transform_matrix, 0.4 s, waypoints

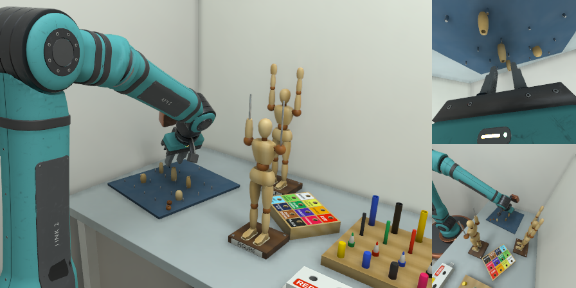R 639 263 74, 15 56 -82, -97 26 0, 30. Camera -200 -627 577, 71 61 -34, 66 -75 2
matrix: -0.211 -0.966 0.148 0.639 -0.790 0.258 0.556 0.263 -0.575 0.001 -0.818 0.074; gripper: 0.030

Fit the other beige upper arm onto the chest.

matrix: -0.212 -0.966 0.147 0.637 -0.790 0.258 0.556 0.262 -0.575 0.002 -0.818 0.031
